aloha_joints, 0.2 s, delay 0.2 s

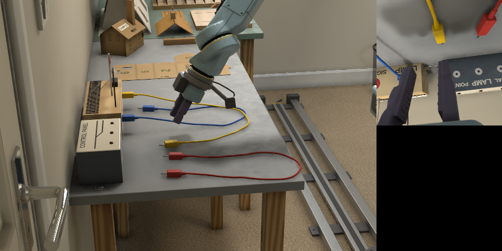R joints 6 49 18 95 -61 16 44, 705 71 71, 49 6 -87, -12 99 0, 29. Torso joints 495. Camera 787 1382 651, -7 -91 -42, -100 9 -2
[0.098, 0.857, 0.317, 1.650, -1.056, 0.281, 0.774, 0.40, 0.495]

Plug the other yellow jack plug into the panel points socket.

[0.007, 0.835, 0.214, 1.721, -1.074, 0.192, 0.890, 0.40, 0.495]
